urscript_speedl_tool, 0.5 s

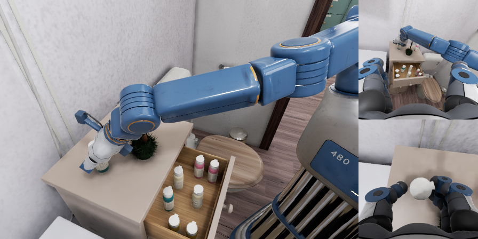R -197 406 341, -59 78 20, 32 0 95, 38, tips 0 -31 116, 15 30 117, -15 30 117. L 242 169 103, -69 21 70, 59 -40 70, 115, tips 0 72 116, 15 -71 117, -15 -71 117. Camera 1466, 1 65 76, 100 -1 0

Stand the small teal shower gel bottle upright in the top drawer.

speedl(in_tool([0.000, 0.001, 0.000, 0.00, 0.00, 0.00]), a=5) # right
rq_move(197) # right
set_thumb([0.000, 0.008, -0.001]) # right
set_index([0.000, -0.007, -0.001]) # right
set_middle([0.000, -0.008, -0.001]) # right
speedl(in_tool([0.000, 0.000, 0.000, 0.00, 0.00, 0.00]), a=5) # left
rq_move(0) # left
set_thumb([0.000, 0.000, 0.000]) # left
set_index([0.000, 0.000, 0.000]) # left
set_middle([0.000, 0.000, 0.000]) # left
